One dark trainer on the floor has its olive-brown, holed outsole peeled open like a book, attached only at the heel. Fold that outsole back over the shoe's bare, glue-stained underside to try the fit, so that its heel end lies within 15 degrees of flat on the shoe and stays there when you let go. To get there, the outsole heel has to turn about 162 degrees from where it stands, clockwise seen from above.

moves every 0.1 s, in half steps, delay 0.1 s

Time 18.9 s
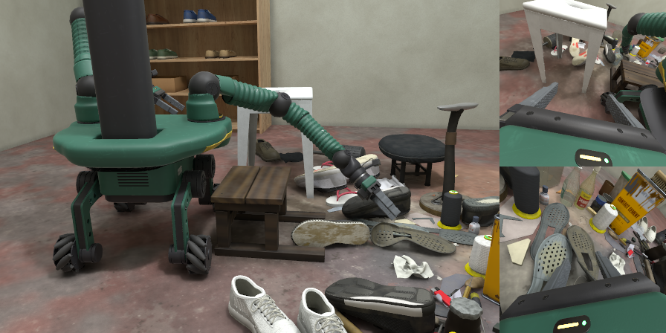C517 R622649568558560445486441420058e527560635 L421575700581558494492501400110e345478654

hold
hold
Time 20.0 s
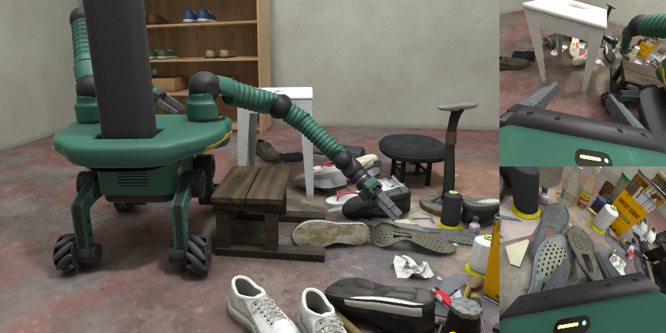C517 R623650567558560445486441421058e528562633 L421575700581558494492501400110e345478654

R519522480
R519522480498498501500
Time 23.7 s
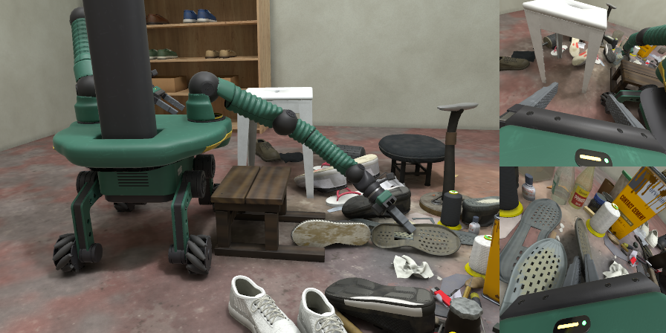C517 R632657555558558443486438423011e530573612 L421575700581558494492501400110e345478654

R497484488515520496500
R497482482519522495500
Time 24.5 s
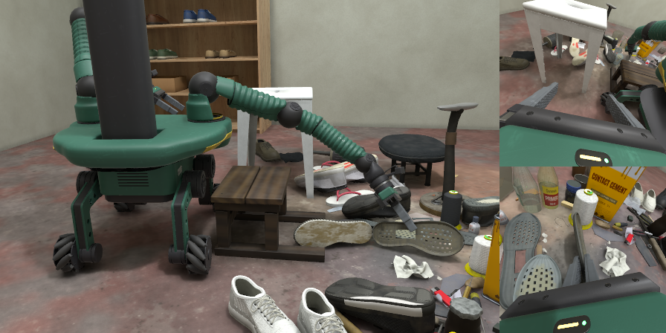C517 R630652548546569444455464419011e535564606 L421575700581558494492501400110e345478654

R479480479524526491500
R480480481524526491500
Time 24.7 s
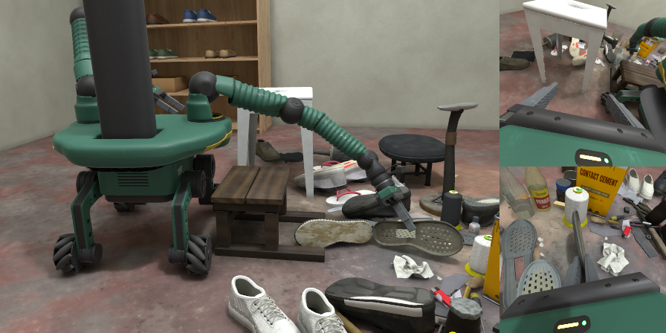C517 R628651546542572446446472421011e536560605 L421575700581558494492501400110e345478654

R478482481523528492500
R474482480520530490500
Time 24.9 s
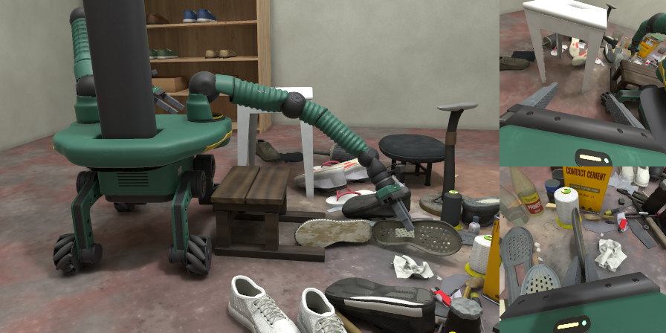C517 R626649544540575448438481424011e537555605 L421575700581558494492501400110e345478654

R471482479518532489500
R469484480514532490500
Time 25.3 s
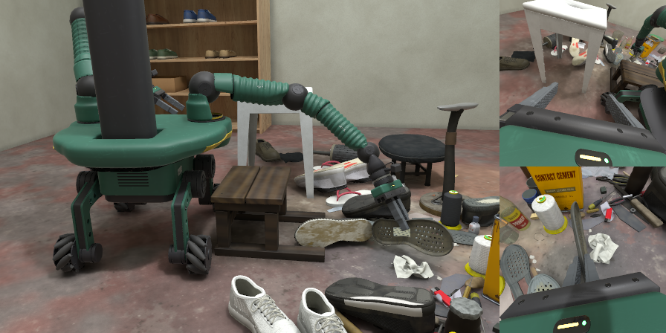C517 R620646539535579450421496439011e539548604 L421575700581558494492501400110e345478654

R465488481510534491500
R464490483510536491500
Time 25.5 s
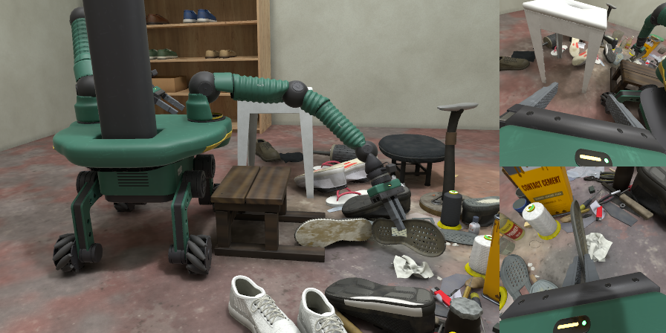C517 R616645537533579448414502449011e539546605 L421575700581558494492501400110e345478654

R465492487509536493500
R466496489507536496500
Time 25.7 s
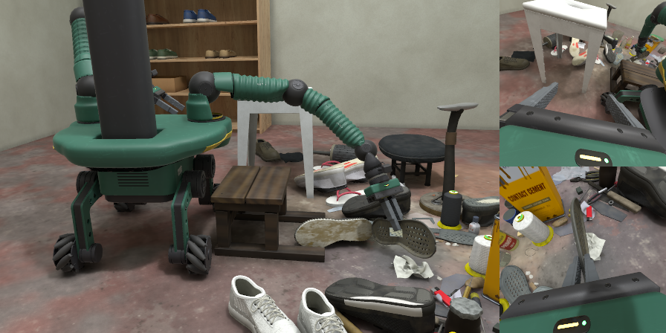C517 R613645536529580447408507461011e539545606 L421575700581558494492501400110e345478654

R464498491507536496500
R464498491509536495500
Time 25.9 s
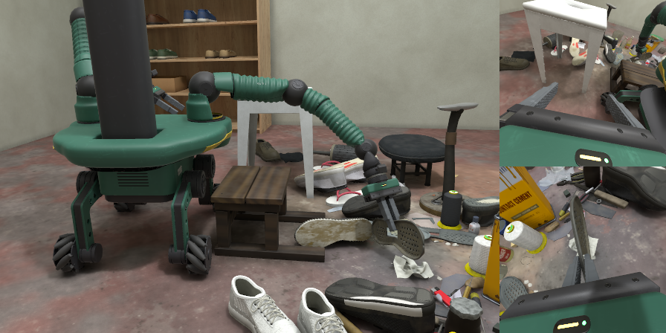C517 R609645534523581446404510473011e539546607 L421575700581558494492501400110e345478654

R464498491509536495500
R465498493509536495500
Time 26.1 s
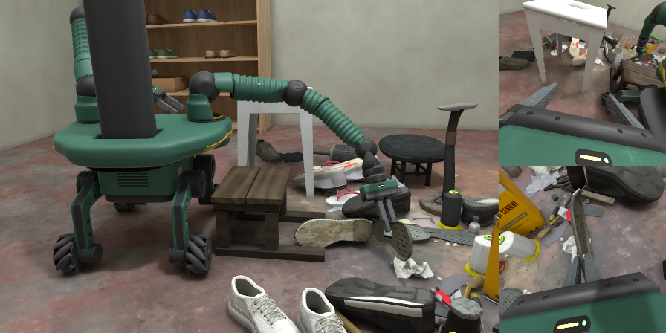C517 R605645534517582446402512487011e539546607 L421575700581558494492501400110e345478654

R466498499509536495500
R467498501507536496500
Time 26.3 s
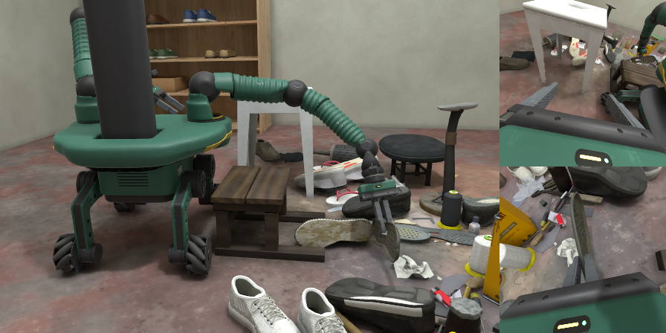C517 R602645533512583446401514500011e539546607 L421575700581558494492501400110e345478654

R468496503507536496500
R469496507507536496500e500508500
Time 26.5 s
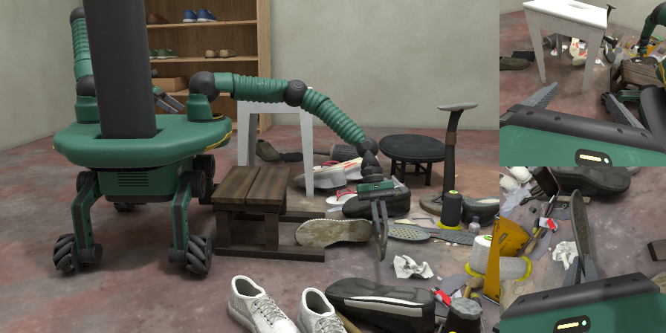C517 R598645533506585447402516514011e539546606 L421575700581558494492501400110e345478654

R469496509507536496500
R471498508507536494500
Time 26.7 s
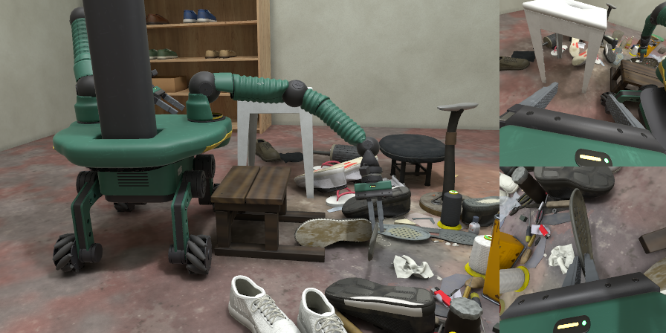C517 R595645534500586449405517527011e539546606 L421575700581558494492501400110e345478654

R471498508509536493500
R470498511507536496500
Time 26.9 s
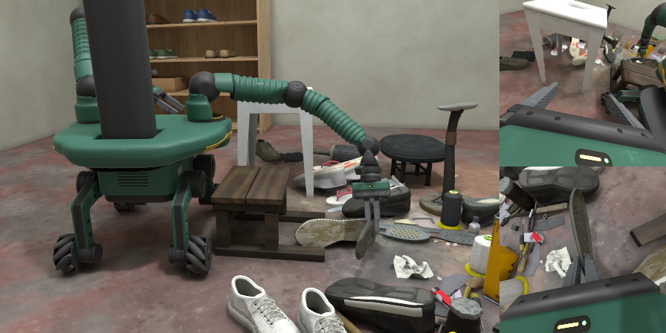C517 R591646535496587451410518540011e539547607 L421575700581558494492501400110e345478654

R472496512507536496500
R473494514505536496500
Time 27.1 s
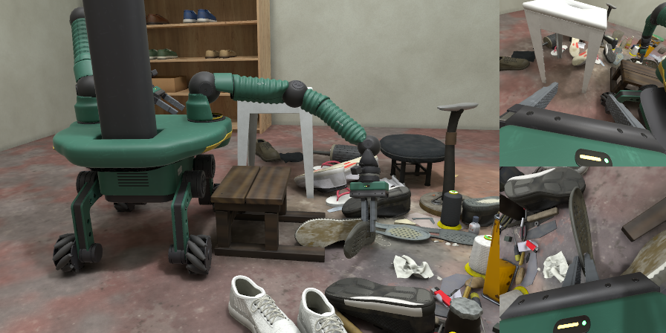C517 R588646536491588454417518552011e539546606 L421575700581558494492501400110e345478654

R475492515505538496500
R476494519504538499500
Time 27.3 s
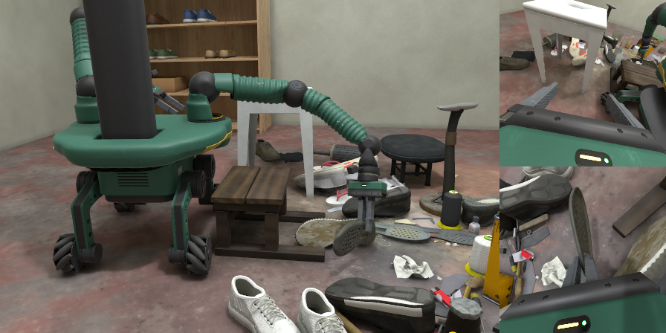C517 R585646537486589457425518563011e539546605 L421575700581558494492501400110e345478654

R476494519504536499500
R477494521506536498500
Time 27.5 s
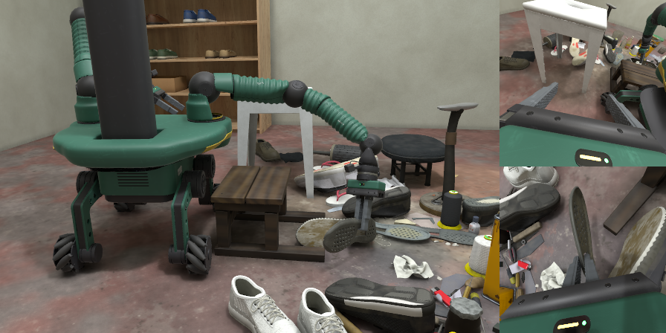C517 R583645539481590461434518573011e539546604 L421575700581558494492501400110e345478654

R477496521508538498500
R477498523508538498500
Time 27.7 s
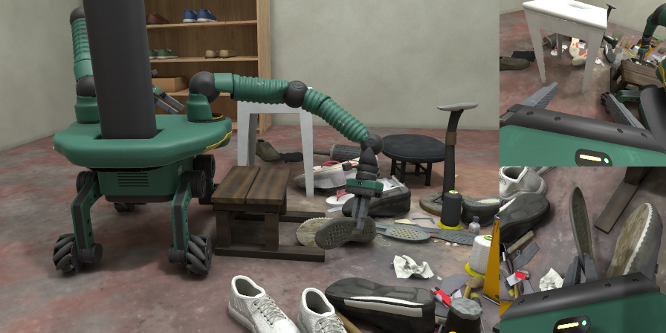C517 R580645541476591465445517582011e539546604 L421575700581558494492501400110e345479654

R478500525507536496500
R480500524507534496500e499498498
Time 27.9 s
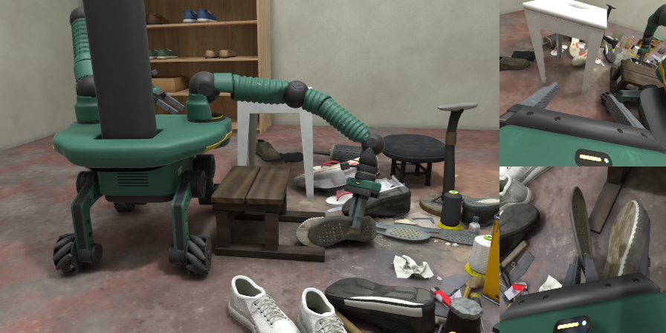C517 R578646544473592471457515589011e539546602 L421575700581558494492501400110e345479654

R480502524509534495500e499500498
R480506524509534493500e500494500
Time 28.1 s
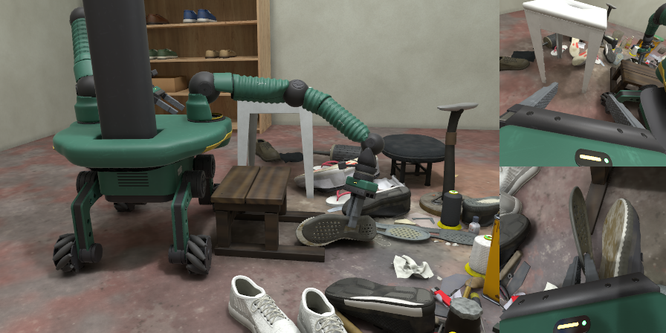C517 R576646546471593477469514594011e539546602 L421575700581558494492501400110e345479654

R482508524504530493500e500490508
R486510523500524492500
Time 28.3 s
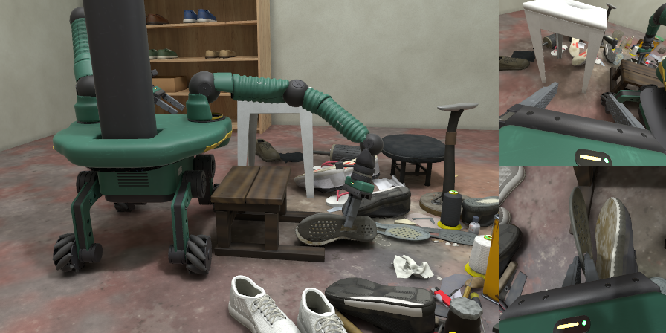C517 R574647549471594483482512598011e539545602 L421575700581558494492501400110e345478654

R489514520496516493500
R492514515493512491500
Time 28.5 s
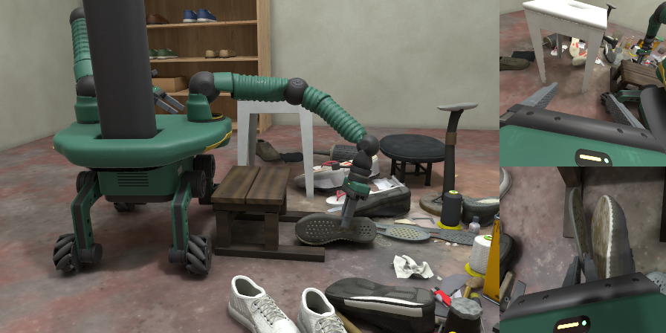C517 R572648551472595486491512599011e539544604 L421575700581558494492501400110e345479654

R493512510490506493500
R496508507486502496500
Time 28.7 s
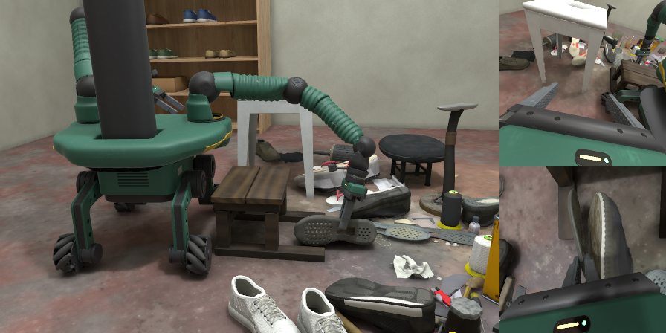C517 R571651553475596485497515599011e539543607 L421575700581558494492501400110e345478654

R497506505487500497500
R497504503491500498500
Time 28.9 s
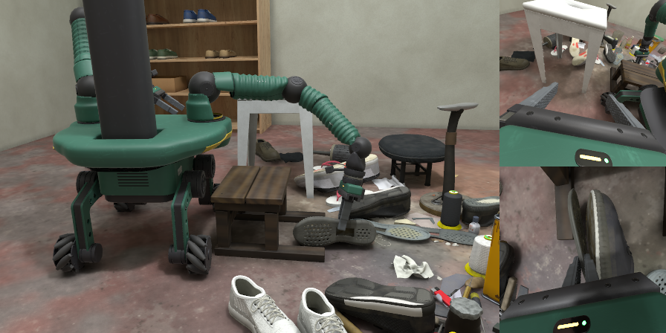C517 R571652554476595480498520598011e538544611 L421575700581558494492501400110e345478654

R498500501496500499500
hold
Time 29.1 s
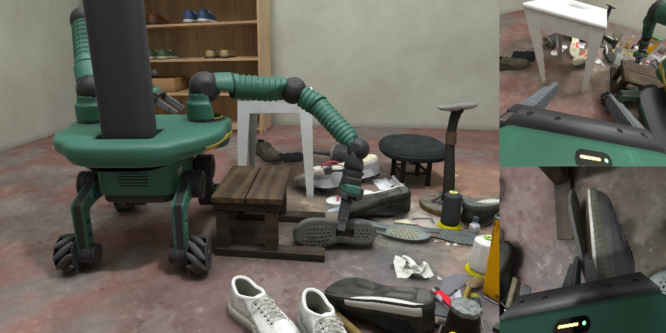C517 R571653554477595477498524597011e538545614 L421575700581558494492501400110e345478654

hold
R499498498499500498511
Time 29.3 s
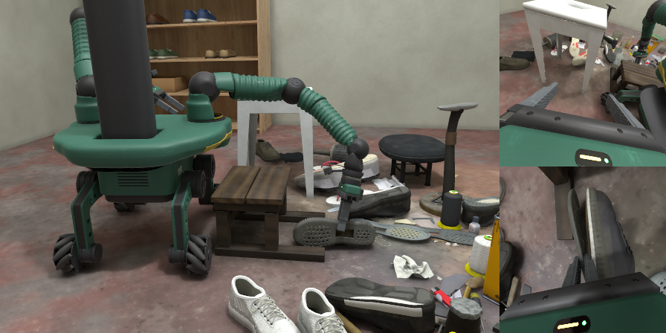C517 R571653554477594476498524597011e538545614 L421575700581558494492501400110e345478654

R499496496
R501490498
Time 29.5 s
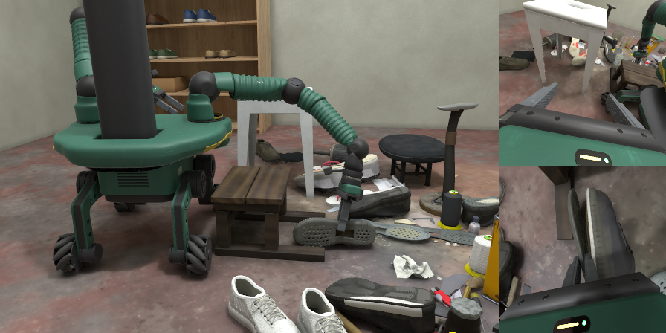C517 R571653554477594476498524597018e538545614 L421575700581558494492501400110e345478654

R504484499
R505476503
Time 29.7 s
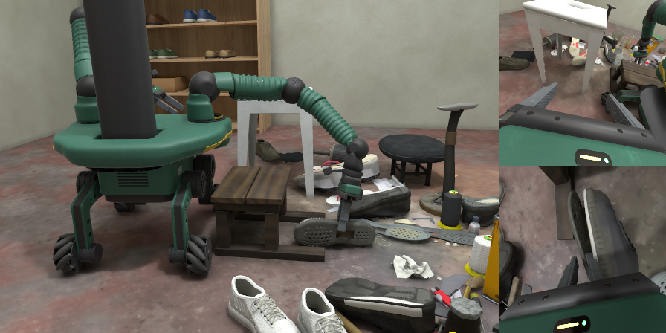C517 R571652554477594476498525597022e538544614 L421575700581558494492501400110e345478654

R505470505500500500508
R508460506
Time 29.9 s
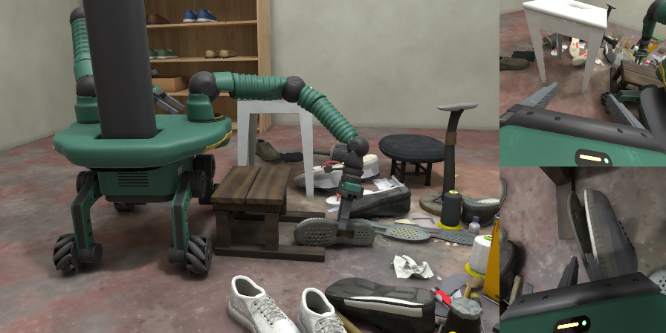C517 R571650554478594476498525597022e538543615 L421575700581558494492501400110e345478654

R512450505500500500519
R518438503
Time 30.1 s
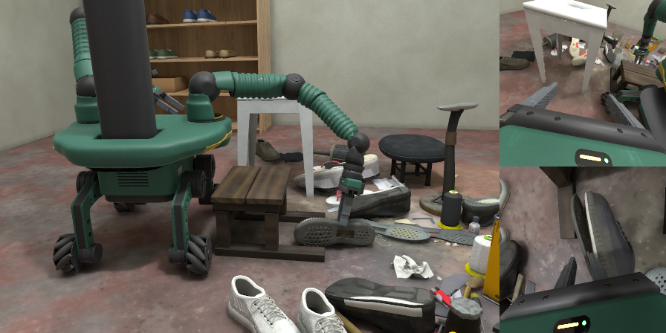C517 R572647555477594476498525597030e538541615 L421575700581558494492501400110e345478654

R517430501501500502527
R518426499
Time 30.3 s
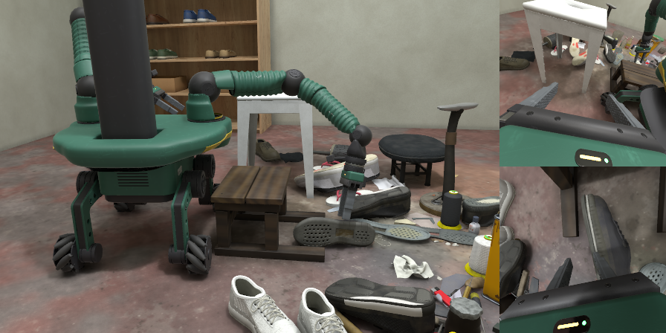C517 R574641555478594476498525597049e538537616 L421575700581558494492501400110e345478654

R518426497500500500519e498470501
R516438498e498478501
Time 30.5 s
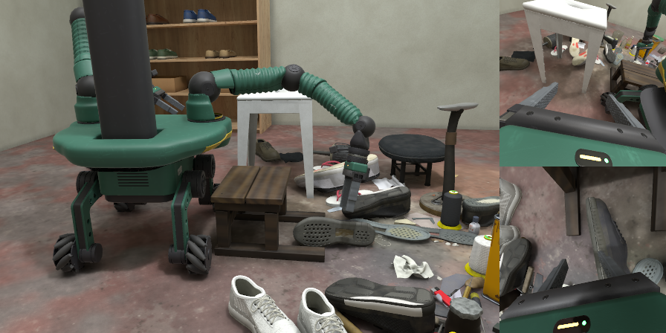C517 R576633555477594476498525597071e538533616 L421575700581558494492501400110e345478654

R512454499e499486498
R506474498
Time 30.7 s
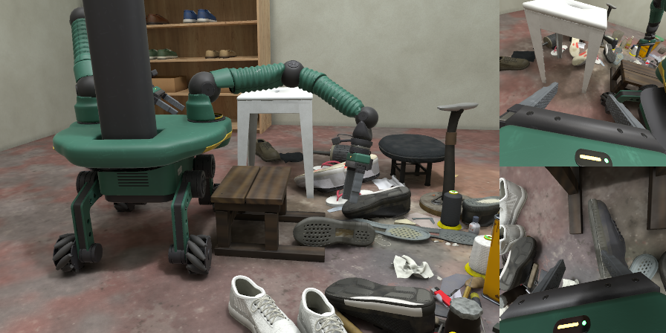C517 R578626555478594476498525597082e537530616 L421575700581558494492501400110e345479654

hold
hold
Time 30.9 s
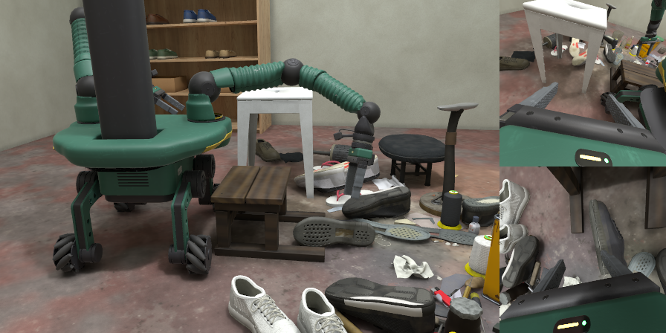C517 R578623555478594476498525597082e537529616 L421575700581558494492501400110e345478654

hold
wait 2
R500500500
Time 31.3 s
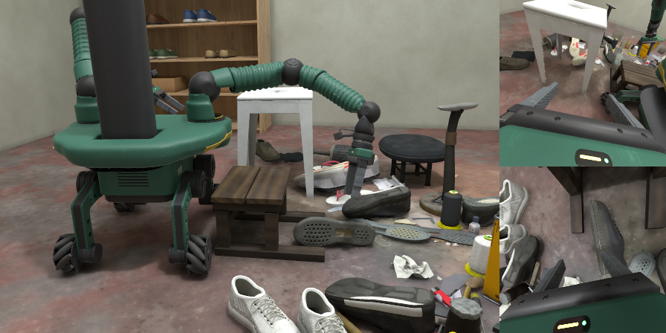C517 R578623555477594476498525597082e537529616 L421575700581558494492501400110e345478654

hold
hold
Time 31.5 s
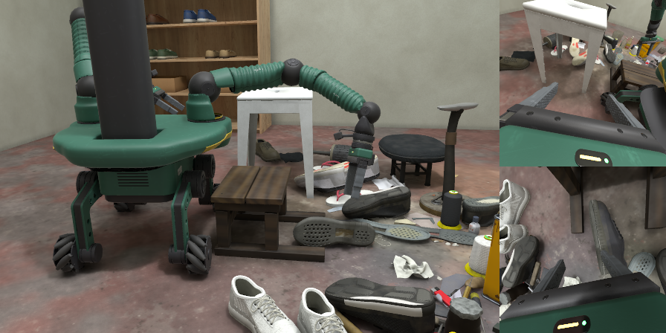C517 R578624555477594476498525597082e537529616 L421575700581558494492501400110e345478654

hold
hold
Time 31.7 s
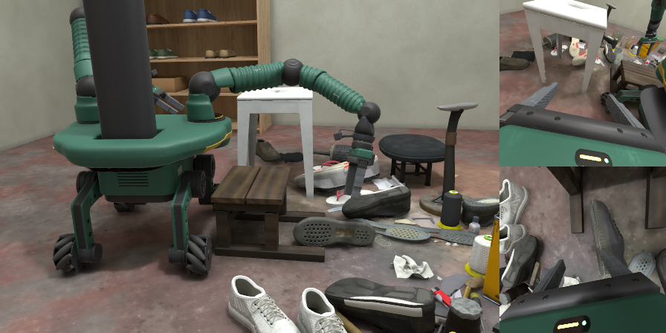C517 R578624555477594476498525597082e537529616 L421575700581558494492501400110e345478654

hold
hold
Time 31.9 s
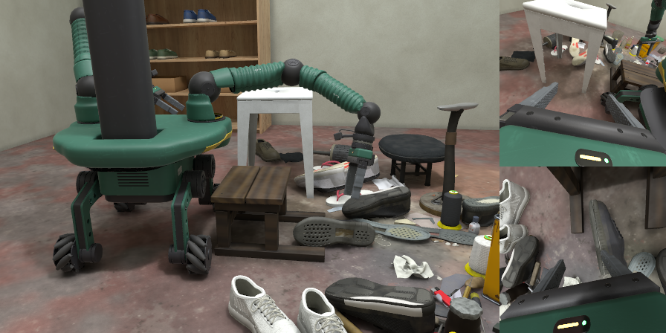C517 R578624555477594476498525597082e537529616 L421575700581558494492501400110e345478654

hold
hold
